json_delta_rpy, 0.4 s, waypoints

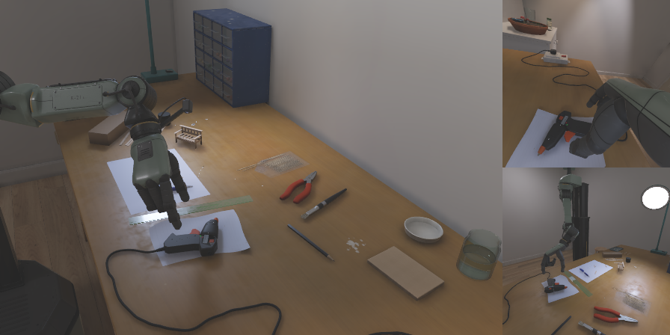R 552 538 94, 20 30 -93, 88 -48 3, 56, tips 20 5 149, 20 108 150, 8 52 90, -14 48 80. Camera 1296 314 626, -77 41 -49, 46 89 2

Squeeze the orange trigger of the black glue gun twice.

{"arm": {"position": {"x": 10.0, "y": 9.6, "z": -33.4}, "rotation": {"roll": 0.2, "pitch": -0.6, "yaw": 0.2}, "grip": 0.38, "thumb": {"thumb_x": -0.1, "thumb_y": 12.7, "thumb_z": 0.0}, "index": {"index_x": 1.0, "index_y": -13.0, "index_z": 0.0}, "middle": {"middle_x": 0.0, "middle_y": 0.0, "middle_z": -3.0}, "ring": {"ring_x": 0.0, "ring_y": 0.0, "ring_z": -3.0}}}
